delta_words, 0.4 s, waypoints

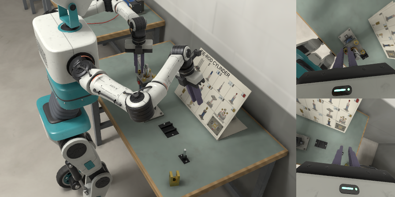R 217 968 1122, 34 94 3, 59 -19 -78, 23. L -36 1023 1415, 1 100 1, 100 -1 -2, 16. Base. Camera 1278, 0 65 76, 100 -1 0

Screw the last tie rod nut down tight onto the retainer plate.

R up 1 L down 6 tipnear 1 tipleft 1 close 16 B500500500
